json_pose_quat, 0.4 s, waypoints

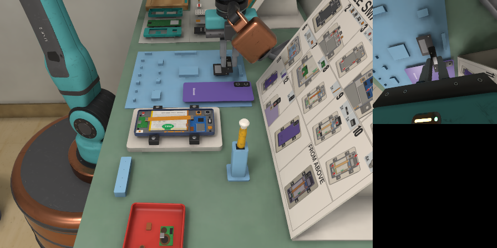R 488 14 915, 0 1 -100, 93 36 1, 15. Camera 679 -702 1364, -30 69 -66, 93 37 -3
{"arm": {"position": [0.488, 0.014, 0.915], "rotation": [0.000, 0.567, 0.824, 0.004], "gripper": 0.015}}

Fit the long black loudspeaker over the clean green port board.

{"arm": {"position": [0.411, -0.144, 0.916], "rotation": [0.001, 0.567, 0.824, 0.002], "gripper": 0.013}}
